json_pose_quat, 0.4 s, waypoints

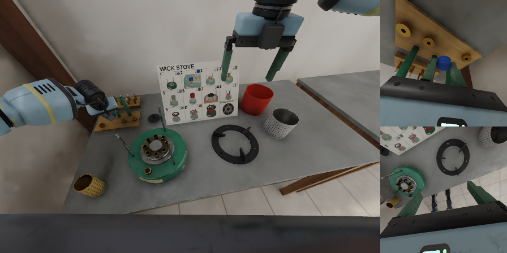R 500 -147 373, 0 0 -100, 0 -100 0, 110. L 649 416 72, 35 21 -91, -52 85 0, 33. Base. Camera 185 0 542, 64 0 -77, 1 -100 0
{"right": {"position": [0.500, -0.147, 0.373], "rotation": [0.001, -1.000, -0.001, 0.000], "gripper": 0.110}, "left": {"position": [0.649, 0.416, 0.072], "rotation": [0.200, -0.264, 0.942, 0.058], "gripper": 0.033}, "base": [0.000, 0.000, 0.000]}

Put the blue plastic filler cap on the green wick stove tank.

{"right": {"position": [0.499, -0.147, 0.373]}, "left": {"position": [0.588, 0.413, 0.147], "rotation": [0.196, -0.294, 0.933, 0.066], "gripper": 0.025}}
